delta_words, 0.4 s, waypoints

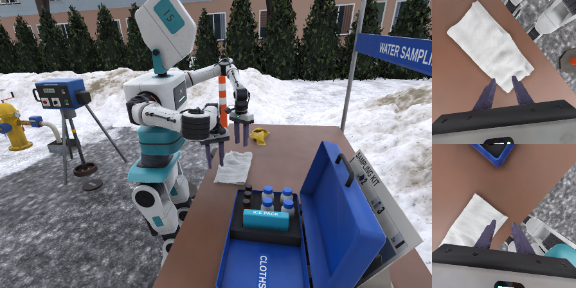R -30 569 1022, 0 100 1, -95 1 -30, 46. L 108 559 1229, 0 100 0, -68 0 73, 46. Base. Camera 667, -2 42 91, 100 5 0

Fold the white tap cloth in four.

R left 1 down 8 away 3 ccw 28 L right 15 down 6 near 92 cw 28 B500500500
